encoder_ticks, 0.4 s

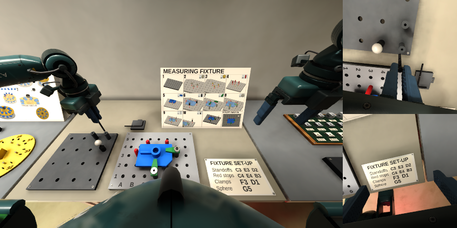R joints 111 75 -86 125 -71 106 -127, 332 -306 242, 0 0 -100, 0 -100 0, 110. L joints 116 62 -114 111 -79 85 -50, 420 291 157, 0 -1 -100, 99 -11 0, 9. Torso joints 396. Base. Head 0 44. Camera 112 0 478, 72 0 -69, 0 -100 0
3315,2897,1066,3466,1237,3259,602,110,3371,2755,751,3314,1151,3015,1474,9,396,0,0,2048,2048,2548

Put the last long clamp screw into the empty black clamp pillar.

3316,2897,1066,3465,1237,3259,602,110,3431,2707,774,3418,1214,3029,2000,0,396,0,0,2048,2048,2548
